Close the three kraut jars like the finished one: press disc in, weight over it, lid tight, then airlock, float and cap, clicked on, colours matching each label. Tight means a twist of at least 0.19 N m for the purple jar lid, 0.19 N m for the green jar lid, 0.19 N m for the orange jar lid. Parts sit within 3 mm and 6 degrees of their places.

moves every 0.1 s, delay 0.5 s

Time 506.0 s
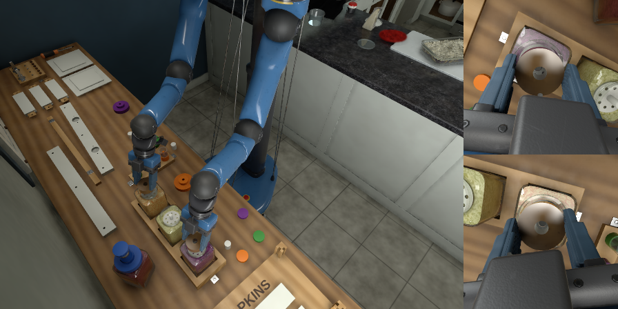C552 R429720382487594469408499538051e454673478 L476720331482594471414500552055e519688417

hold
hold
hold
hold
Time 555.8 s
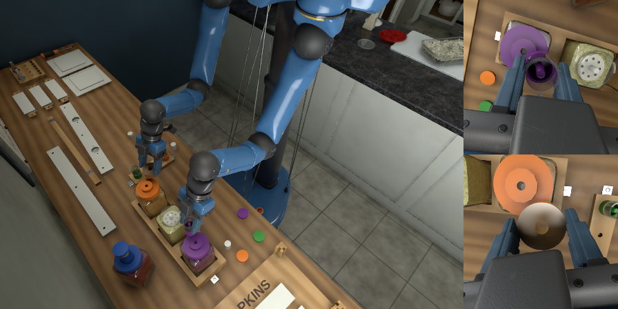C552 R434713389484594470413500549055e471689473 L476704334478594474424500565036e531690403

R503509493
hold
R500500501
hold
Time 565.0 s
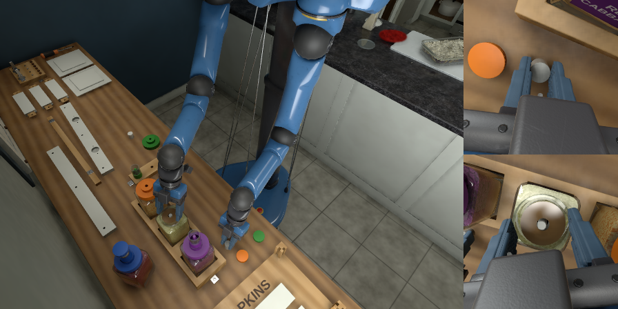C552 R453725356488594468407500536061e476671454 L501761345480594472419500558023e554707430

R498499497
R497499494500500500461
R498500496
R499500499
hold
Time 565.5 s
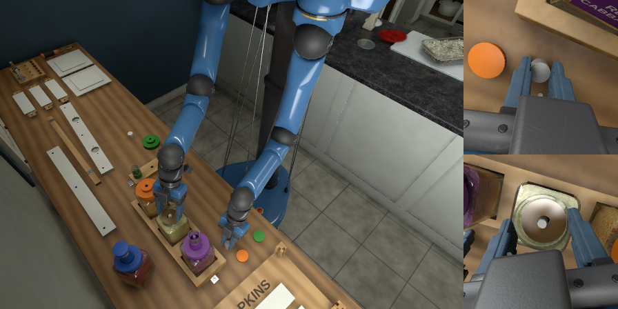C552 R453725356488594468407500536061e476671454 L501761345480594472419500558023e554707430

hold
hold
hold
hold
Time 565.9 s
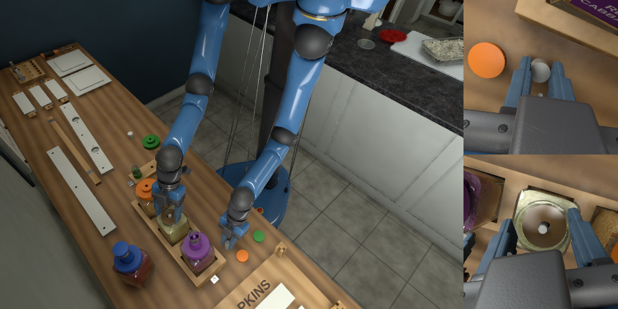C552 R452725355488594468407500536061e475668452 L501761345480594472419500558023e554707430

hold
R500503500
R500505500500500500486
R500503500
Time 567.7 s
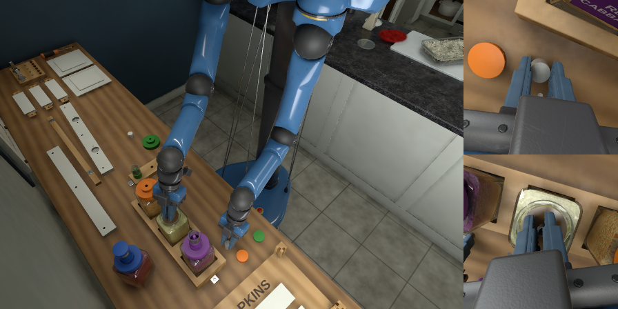C552 R453726355488594468407500536010e476668452 L501761345480594472419500558023e554707430

R499486503 L500485500
R498475508500501500532 L499469500
R495478523500502500500 L496455498
R491486539500503500500 L491445495500501500500
R487493551500505500500 L487439493
R484499558500506500500 L485438492500502499500
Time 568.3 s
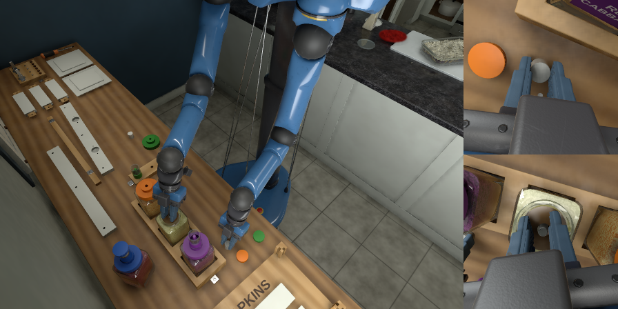C552 R453726355488594468407500536021e476668452 L501761345480594472419500558023e554707430

R484506560500506500500 L484439491500502499500
R484512560501506500500 L484440491500502500500
R485517559501506500500 L483441490499502501500
R485521559501506500500 L480444488498502502500
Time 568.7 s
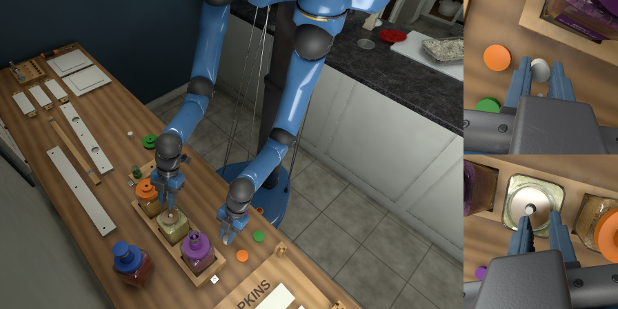C552 R451717364487594468408500538021e476678460 L500742344480594472419500559023e552706427

R485524558500506500500 L474457485498502502500
R485525558500507500500 L470473483
R485525557501507501500 L474492485501501499500
R486525555501506501500 L482505489503501498500
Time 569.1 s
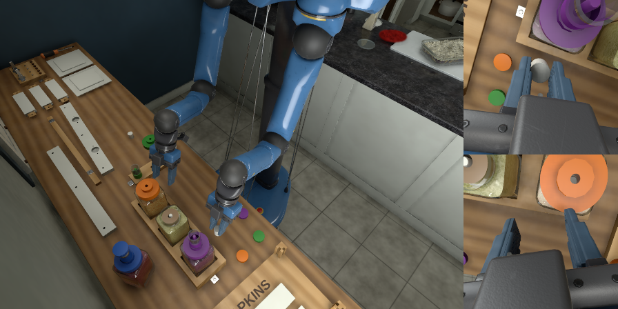C552 R444719390484594469412500547053e476694479 L493715340479594472421501561023e543700414

R487523551500505500500 L491507495
R489521546500505500500
R493519535501504500500 L502500501500500500500
R495516523
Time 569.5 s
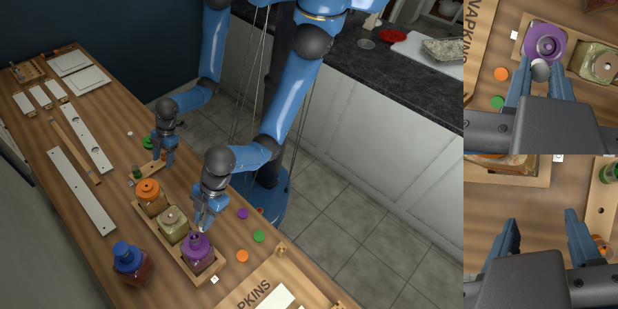C552 R437729416482594471416501555053e479704501 L482696334477593471422500563023e532690402

R497509511
R499503502500501500500
hold
hold
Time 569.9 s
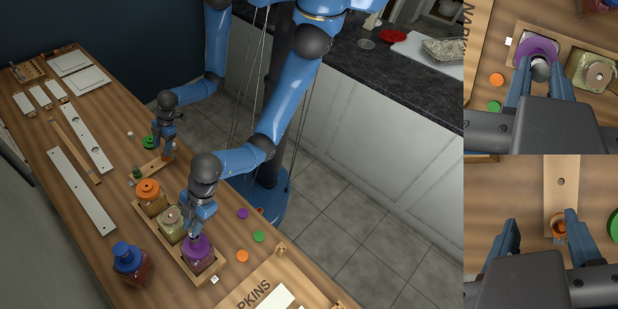C552 R431741441479594473422500562053e487709521 L476698331478594474423500564023e529687400

R500507500 L500502500
R500514501 L500506500
R500518501 L500513500
R501520500 L500517500
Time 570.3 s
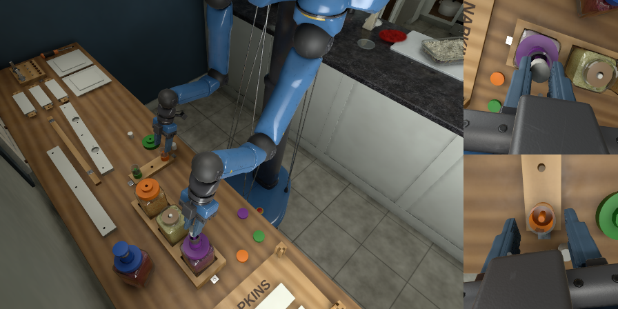C552 R430744445479594473423500563053e488709523 L477698331478594474423500564023e529687400

R501515500 L500514500
R500508500 L500508500
R500504500 L500503501
R500501500
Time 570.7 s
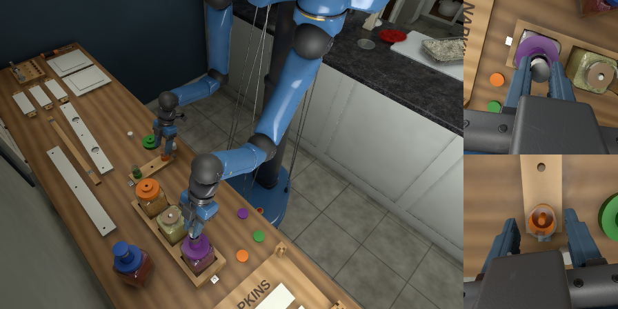C552 R430748445479594473423500564053e489709524 L477700331478594474423500564023e530688401

L500499500
R500499500500500501469 L500500500500500500509
hold
hold
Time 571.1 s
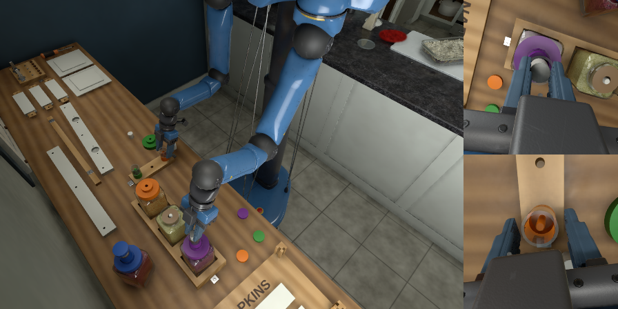C552 R430754445478594473423500564053e490709525 L477705331478594474423500564023e531690402

hold
hold
hold
hold
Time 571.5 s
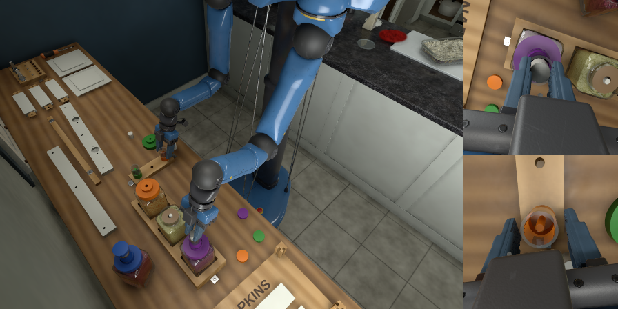C552 R430754445478594473423500564053e490709525 L477705331478594474423500564023e531690402

hold
R500487500 L503489503500500500530
R500473498 L507482507
R500463487500499500500 L513495515
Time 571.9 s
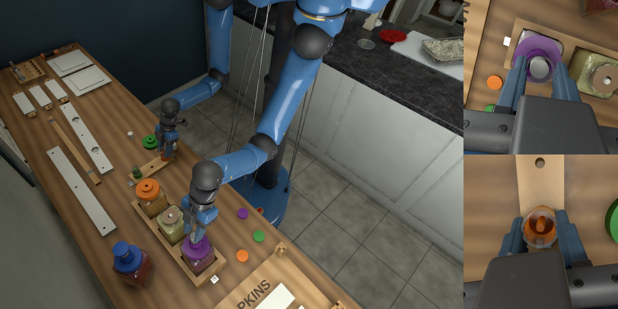C552 R430754445478594473423500564035e490709525 L477705331478594474423500564032e531690402

R500459474500498499500 L520515524
R500460461500497499500 L525531530500499500500
R500463453500496500500 L528540532
R500465451500495500500 L528544533
R500465451500495500500 L528545534500499500500
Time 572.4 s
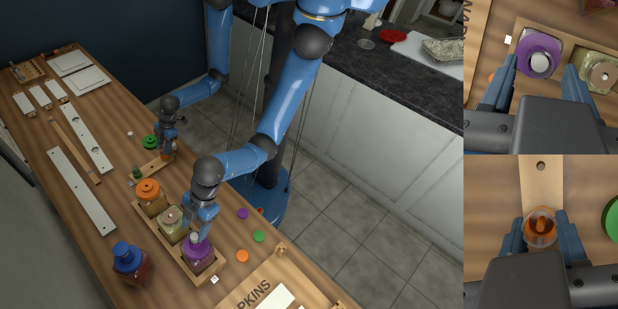C552 R430748444478594473423500564035e489709524 L478701332478594474423500564061e531689402

R500465452500496500500 L529545535
R499465452500496500500 L529545535
R499465451500496500500 L528544534
R500466451499496500500 L528544533500499500500
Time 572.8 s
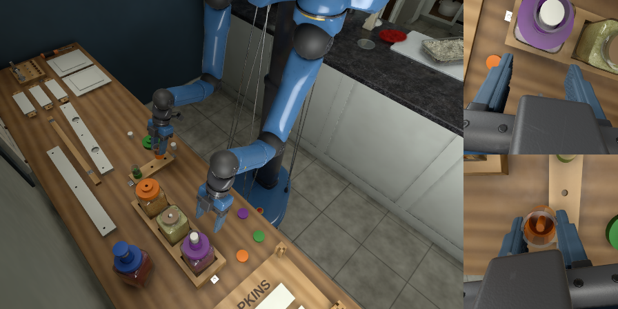C552 R430731429479594472420500560035e480706508 L488713345478594473422500563062e541700415

R500473455499496500500 L527543532
R500483461499496500500 L525541530
R499499474 L519533523
R499512487 L512524515
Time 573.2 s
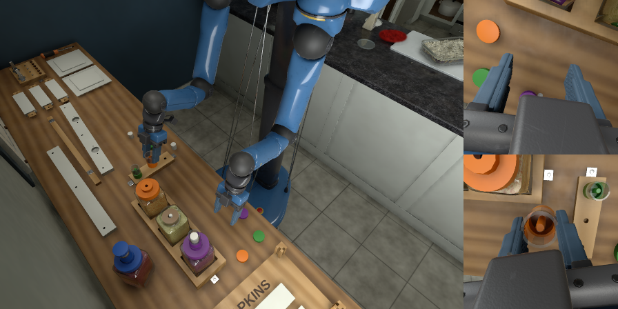C552 R430716407481594472416500554035e472698487 L501733360479594473422500562062e556708437

R500512496 L505513507
hold
L500500500
hold
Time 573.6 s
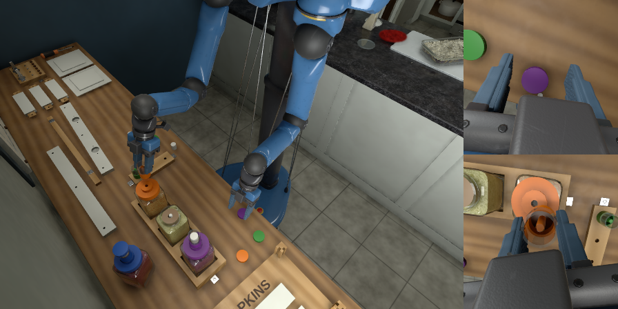C552 R430704385483594470413500549035e467684468 L514754375479594473421500562062e572708459

hold
hold
R500502500 L500506500
R500506500 L499512500
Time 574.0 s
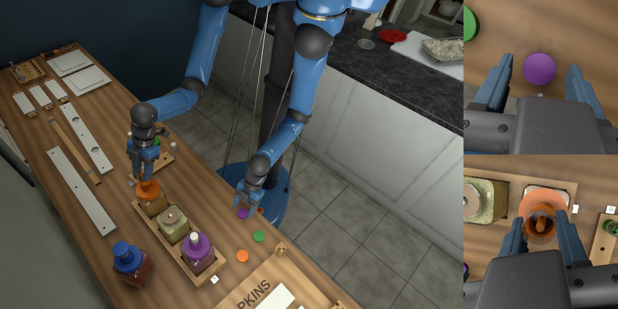C552 R429708383483594470413500549035e467684469 L516759378479594473421500562062e573707461

R500510500 L500512501
R500511500 L500508500
R501510500 L500507500
R500508500 L500506500
hold
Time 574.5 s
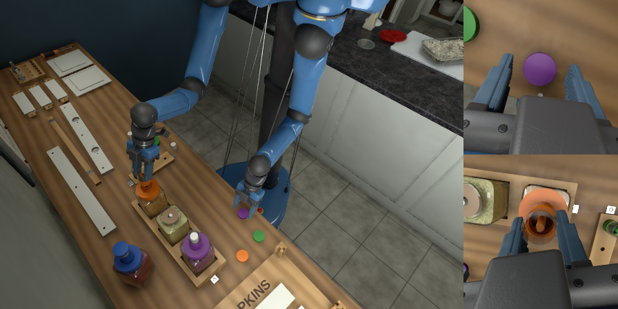C552 R429708383483594470413500549035e467685469 L516761378479594473421500561062e573707460

R500501501
R500501501501500500500 L500500500
hold
R500501500
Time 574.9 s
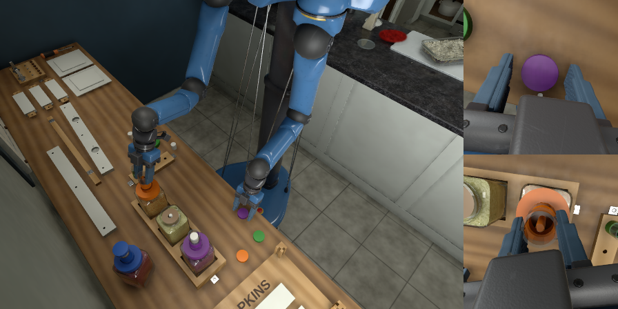C552 R430713383483594470413500549035e468686470 L516765378479594473421500562062e573707460

hold
R500503500
R499507499
R499512498
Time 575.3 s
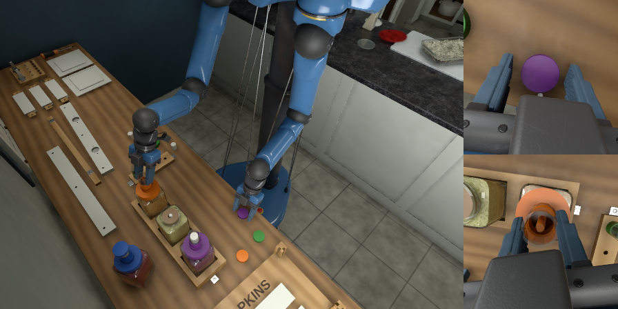C552 R430713383483594470413500549035e468686470 L516766378479594473421500562062e573707461

R498516498
R498520498
R497523497
R497524497
hold
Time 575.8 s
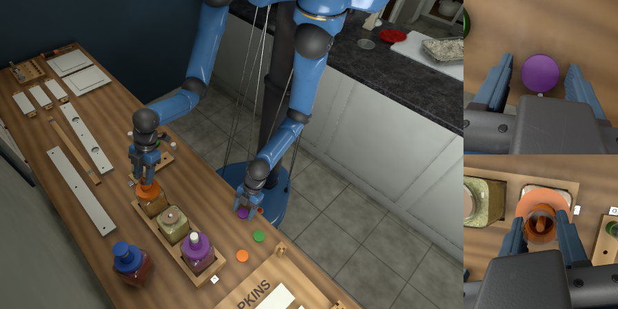C552 R430713383483594470413500549035e468685470 L516766378479594473421500562062e573707461

R497520498
R498513499
R499507500
R500500500
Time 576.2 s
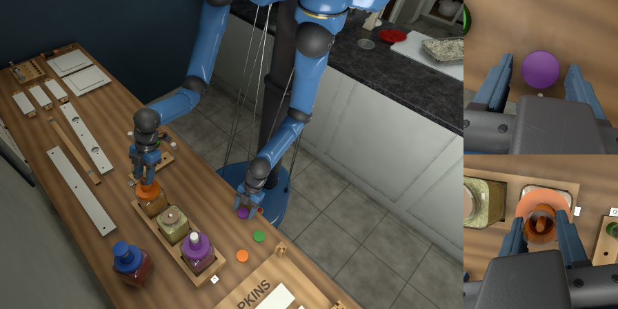C552 R430713383482593469413500549035e468685470 L517765379478594472421500562062e573707461

R500497501
hold
hold
R501498500
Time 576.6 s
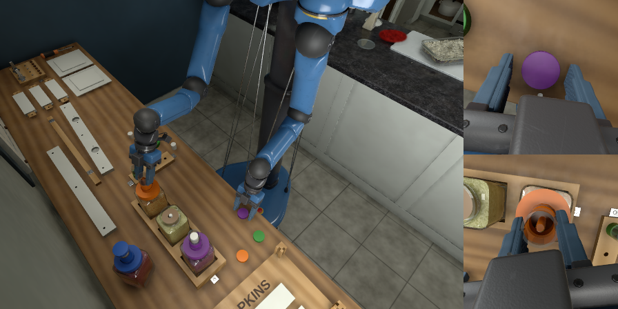C552 R430713383482593468413500549035e468686470 L517765379479594472421500561062e573707461

R500499500
hold
hold
R501499501501500500516 L500500500500500500468
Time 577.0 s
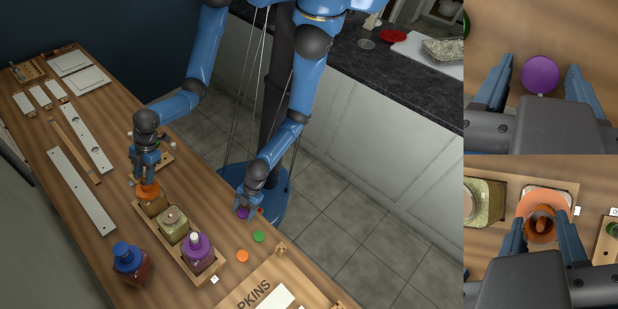C552 R429713383483594469413500549035e468686470 L516766378479594473421500561062e573708460

hold
hold
hold
R500500501
hold
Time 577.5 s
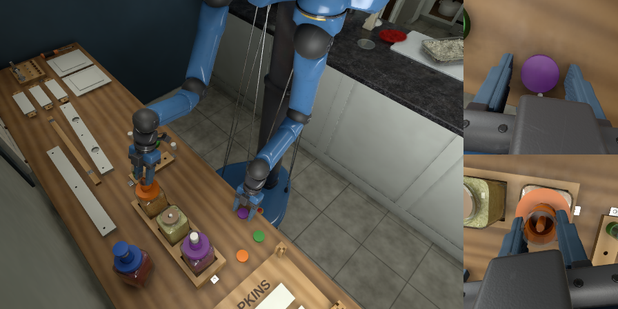C552 R429713383483594469413500549035e468686470 L516766378479594473421500562062e573707461

hold
hold
R500488500 L500488500
R500474501500500500490 L499474499
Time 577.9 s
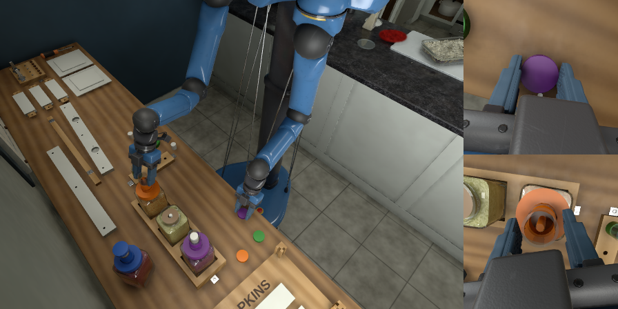C552 R430713383483594470413500549051e468686470 L516766378479594473421500562043e573707460

R498467505 L494462493
R495469512500501500500 L488454485
R489484523500503500500 L481453477
R483501533500505500500 L476455472
